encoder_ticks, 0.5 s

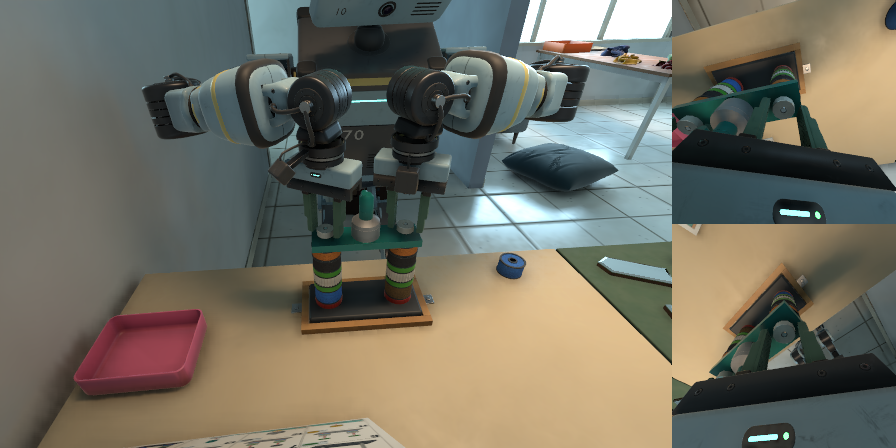R joints 126 28 -85 91 95 -98 92, 539 -121 200, 0 -1 -100, -47 -88 1, 39. L joints 128 12 -87 82 96 -96 -135, 537 19 200, 1 1 -100, 41 91 1, 39. Torso joints 360. Base. Camera 996 -117 511, -83 3 -56, 5 100 -2
3483,2362,1084,3085,3130,929,3100,39,3502,2188,1059,2978,3136,958,517,39,360,0,0,2048

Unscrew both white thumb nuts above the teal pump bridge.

3480,2362,1083,3085,3127,931,2933,18,3507,2190,1046,2977,3146,969,688,18,362,0,0,2048
